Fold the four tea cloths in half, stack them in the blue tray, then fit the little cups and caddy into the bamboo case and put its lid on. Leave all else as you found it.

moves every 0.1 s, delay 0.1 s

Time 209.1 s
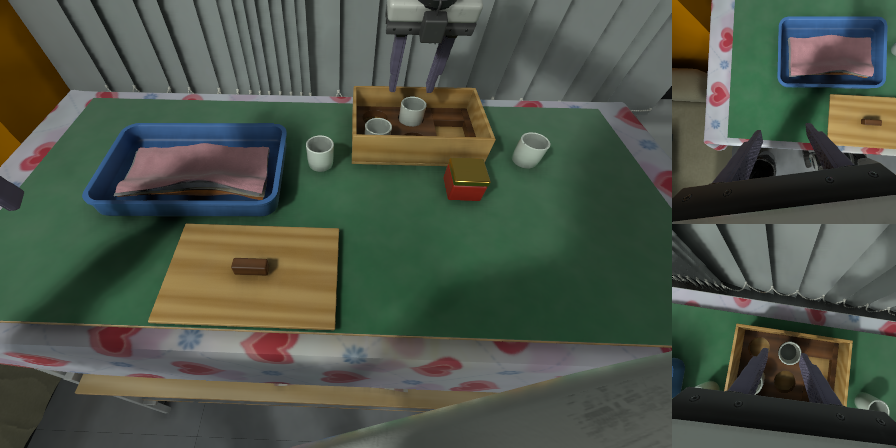C553 R537585392501596527600500497058e578514311 L407566304497598519599500517080e372533234 E488553

R469500480e491491499
R469500480499500500506
R470500480
R469501480
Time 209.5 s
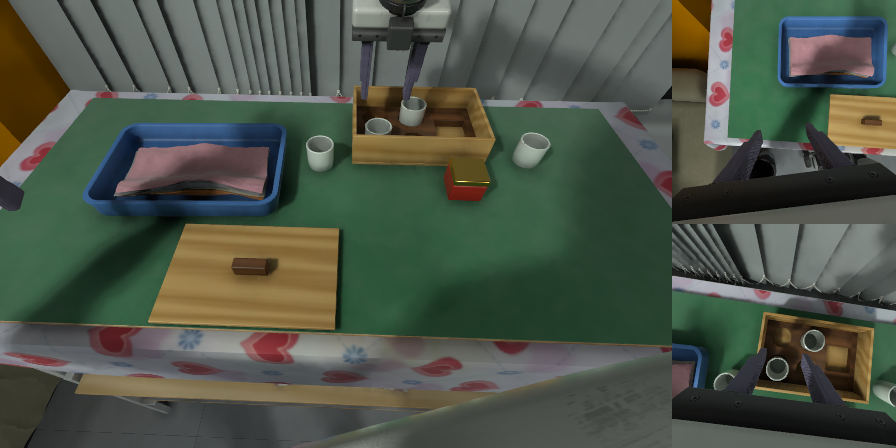C553 R522584382501596527600500496064e573510310 L407566304497598519599500517080e372533234 E488553

R469500481
R469500480500500500503
R469500480e483494499
R469501481e482494498
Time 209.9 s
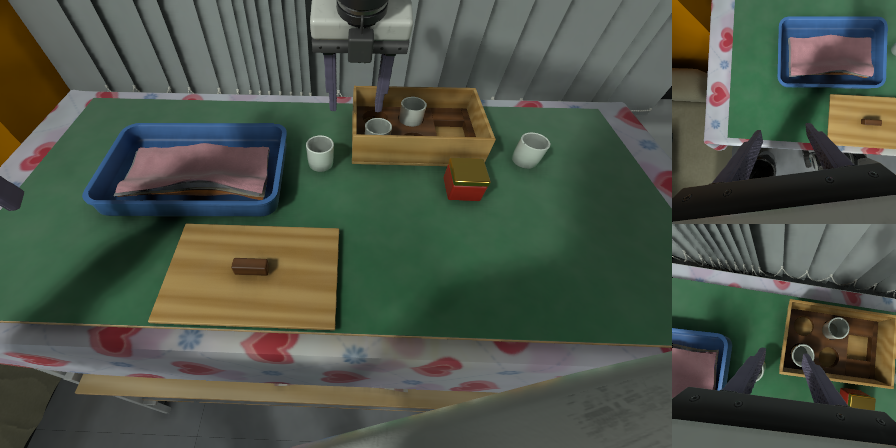C553 R510585374501596527600500496067e568509310 L407566304497598519599500517080e372533234 E488553

R470504481e482497499
R475510483e484501500
R484520490e489508502
R494528496e495512503
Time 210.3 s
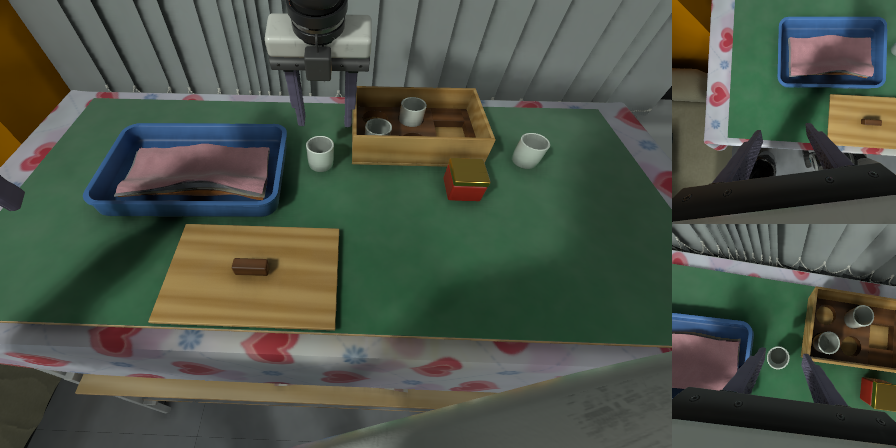C553 R498587366501596527600500496067e560507310 L407566304497598519599500517080e372533234 E488553

R499527499e498511503
R500523500
R500518500
R500514500
